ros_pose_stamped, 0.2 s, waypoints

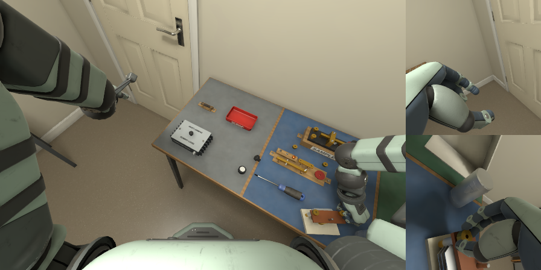R 221 -478 85, 1 0 -100, -81 -59 -1, 13, tips 13 26 105, 20 51 105, 5 52 105, -9 36 46. L 541 261 329, 53 -19 -83, -56 -81 -18, 18, tips 13 -18 105, 13 -61 106, 6 -37 62, -9 -34 55. Base. Head 0 58. Camera 123 -2 746, 53 0 -85, 0 -100 0
right_pose: {position: {x: 0.2207, y: -0.4782, z: 0.0846}, orientation: {x: -0.892, y: 0.453, z: -0.006, w: 0.002}}
right_gripper: {position: 0.0129}
right_thumb: {thumb_x: 0.0130, thumb_y: 0.0260, thumb_z: 0.1047}
right_index: {index_x: 0.0202, index_y: 0.0505, index_z: 0.1051}
right_middle: {middle_x: 0.0050, middle_y: 0.0524, middle_z: 0.1050}
right_ring: {ring_x: -0.0091, ring_y: 0.0362, ring_z: 0.0463}
left_pose: {position: {x: 0.5406, y: 0.2615, z: 0.3293}, orientation: {x: 0.905, y: -0.311, z: 0.292, w: 0.003}}
left_gripper: {position: 0.0179}
left_thumb: {thumb_x: 0.0128, thumb_y: -0.0183, thumb_z: 0.1045}
left_index: {index_x: 0.0126, index_y: -0.0606, index_z: 0.1055}
left_middle: {middle_x: 0.0055, middle_y: -0.0369, middle_z: 0.0619}
left_ring: {ring_x: -0.0085, ring_y: -0.0339, ring_z: 0.0553}
base: {forward: 0.0000, left: 0.0000, turn_left: 0.000}
head: {pan: 0.001, tilt: 1.013}

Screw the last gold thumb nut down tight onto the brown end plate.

right_pose: {position: {x: 0.2207, y: -0.4781, z: 0.0866}, orientation: {x: -0.949, y: 0.316, z: -0.006, w: -0.001}}
right_gripper: {position: 0.0167}
right_thumb: {thumb_x: 0.0130, thumb_y: 0.0235, thumb_z: 0.1049}
right_index: {index_x: 0.0208, index_y: 0.0531, index_z: 0.1052}
right_middle: {middle_x: 0.0050, middle_y: 0.0542, middle_z: 0.1049}
right_ring: {ring_x: -0.0092, ring_y: 0.0363, ring_z: 0.0463}
left_pose: {position: {x: 0.5402, y: 0.2612, z: 0.3297}, orientation: {x: 0.903, y: -0.316, z: 0.290, w: 0.005}}
left_gripper: {position: 0.0180}
left_thumb: {thumb_x: 0.0126, thumb_y: -0.0185, thumb_z: 0.1047}
left_index: {index_x: 0.0123, index_y: -0.0611, index_z: 0.1054}
left_middle: {middle_x: 0.0055, middle_y: -0.0370, middle_z: 0.0621}
left_ring: {ring_x: -0.0085, ring_y: -0.0339, ring_z: 0.0554}
base: {forward: 0.0002, left: 0.0005, turn_left: 0.000}
head: {pan: -0.002, tilt: 1.011}
